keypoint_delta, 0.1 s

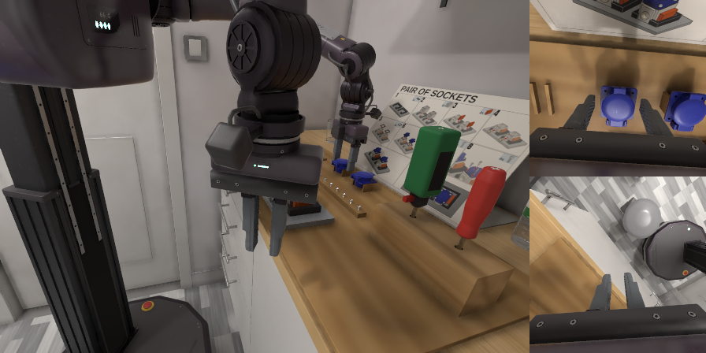R 8 201 258, 1 100 0, -97 1 26, 19. L 250 272 737, 0 100 0, 30 0 -95, 66. Base. Camera 317, 2 41 91, 100 -5 0

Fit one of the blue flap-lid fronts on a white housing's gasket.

R500500500500500500500500500 L500500500494500518506500482 B500500500
